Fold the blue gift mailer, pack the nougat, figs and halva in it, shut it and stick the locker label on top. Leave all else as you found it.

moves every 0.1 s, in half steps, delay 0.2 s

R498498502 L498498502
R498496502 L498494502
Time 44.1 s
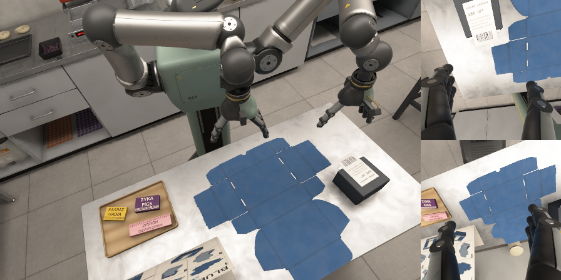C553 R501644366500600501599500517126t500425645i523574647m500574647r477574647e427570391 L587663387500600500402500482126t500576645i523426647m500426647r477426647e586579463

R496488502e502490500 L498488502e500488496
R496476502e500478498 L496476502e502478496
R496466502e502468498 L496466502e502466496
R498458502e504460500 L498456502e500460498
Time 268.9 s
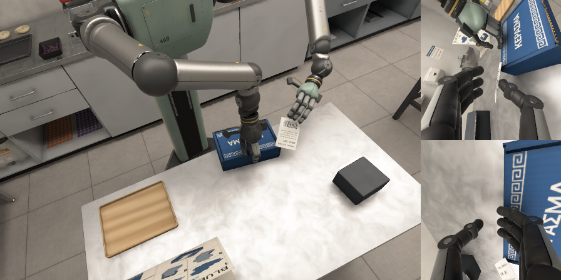C553 R514694379507596471478530593024t500477645i523520646m500519646r477519646e454588368 L554684409445533423485587548026t500523645i523479647m500479647r477479647e579605522

Rm500507502r500508502
Rr500508502 Lt500501501
Ri500504502r500508502 L496498500
L494498500
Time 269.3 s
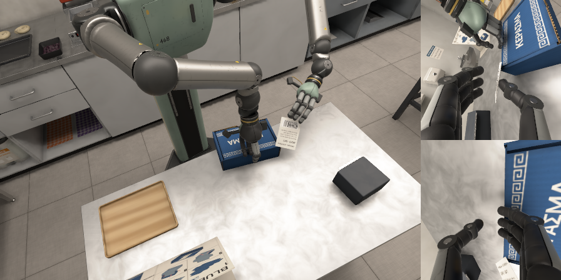C553 R514694379507596472478529593025t500477645i523521646m500520646r477520646e454588368 L554684409445533423485587548026t500523645i523479647m500479647r477479647e579605522

Rr500509502
Ri500505501
Rm500507501
Rr500509502 Lt500499499
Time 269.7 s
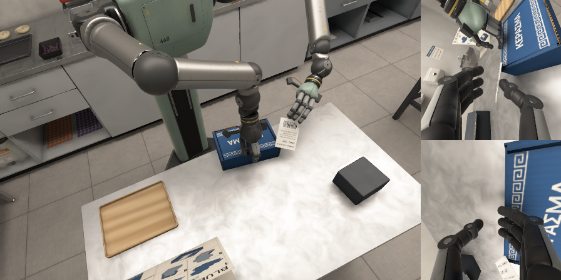C553 R514694379507596471478529593026t500477645i523521647m500521647r477520646e454588368 L554684409445533423485587548027t500524646i523479647m500479647r477479647e579605522

Lt500498499i500504500m500505500r500503500
Rr500509502 Li500506500m500506500r500505500
Lm500506500
Ri500504501 Li500506500m500506500r500505500
Rr500509502 Li500506500m500506500r500505500
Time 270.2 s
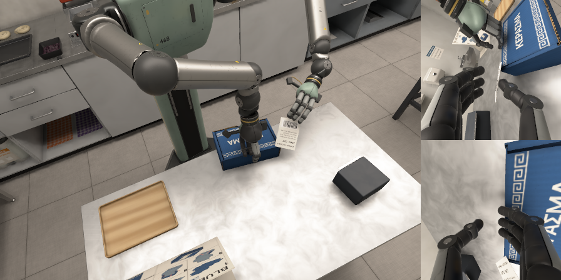C553 R514694379507596471478529593026t500477645i523521647m500521646r477521646e454588368 L554684409445533423485587548023t500522645i523481647m500482647r477481647e579605522

Rm500507502 Li500506500m500506500r500505500
Rr500510502 Li500506500m500506500r500505500
Li500506500m500506500r500505500
Li500506500m500506499r500505500
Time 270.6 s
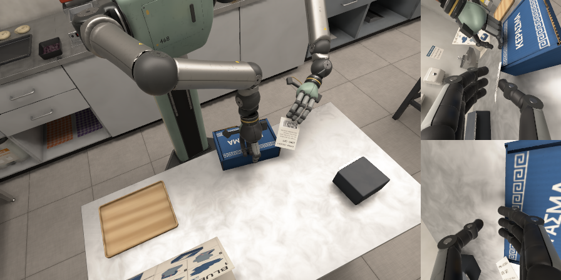C553 R514694379507596471478529593026t500477645i523521647m500521646r477521646e454588368 L554684409445533423485587548016t500522645i523488647m500488647r477486647e579605522

Lr500505500
Lr500505500
Ri500503501 Lt500498499i500501499r500501499
Lt500496499i500502499m500502499r500500499
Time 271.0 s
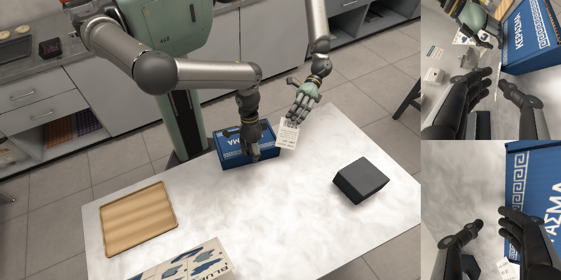C553 R514694378507596471478529593026t500477645i523522647m500521647r477521646e454588368 L554684409445533423485587548010t500522645i523494647m500495647r477492647e579605522

Rm500506502 Lt500496499
Lt500496499r500500499
Lm500501500r500501500
Lm500501500
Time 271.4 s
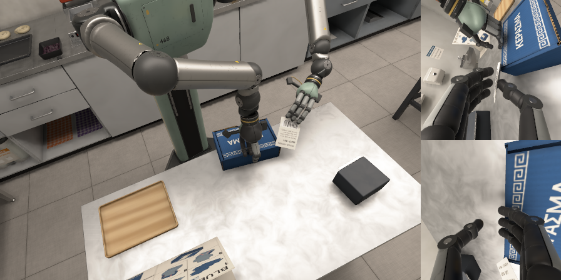C553 R514694378507596471478529593026t500477645i523522647m500521647r477521646e454588368 L554684409445533423485587548006t500520644i523496646m500497646r477493646e579605522

hold
Lt500499500i500501500m500501500
hold
Ri500502501 Lt500499500m500501500
Lt500499500i500501500r500501500
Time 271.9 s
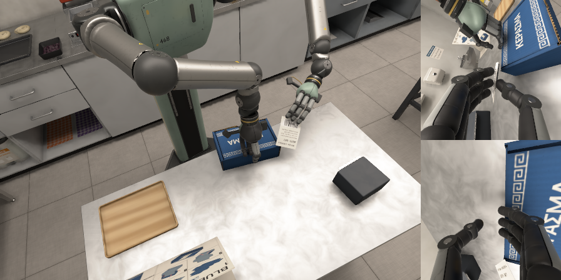C553 R514694378507596471478529593026t500477645i523522647m500521647r477521646e454588368 L554684409445533423485587548002t500517643i523497646m500498646r477494646e579605522

Lm500501500
Rr500510503 Lt500499500
Li500501500m500501500r500501500
Rm500506501 Lt500499500
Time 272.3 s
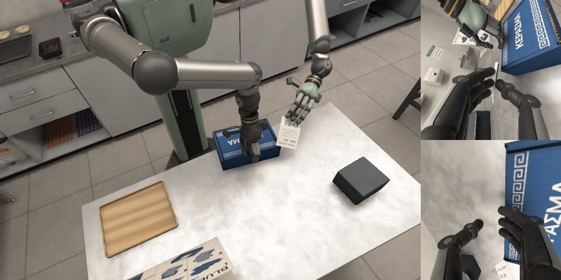C553 R514694379507596471478529593026t500477645i523521647m500521647r477521646e454588368 L554684409445533423485587548000t500516643i523498646m500499646r477495646e579605522

hold
Lm500501500r500501500
Ri500502500r500511502 Lt500499500i500501500
hold
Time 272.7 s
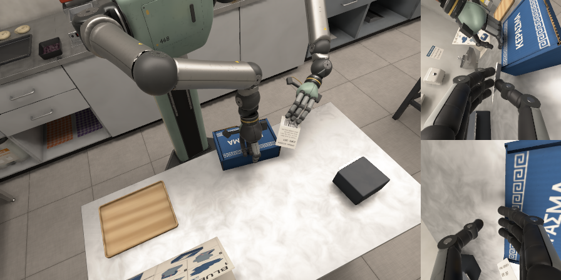C553 R514694379507596471478529593026t500477645i523521647m500521647r477521647e454588368 L554684409445533423485587548000t500516643i523499646m500499646r477496646e579605522

hold
R496482504 L496478502m500502500r500501500
R496460508 L496456500t500499500
R493462536i500499500m500501500r500503500e514470516 L492446498502496496500t500498500i500501500
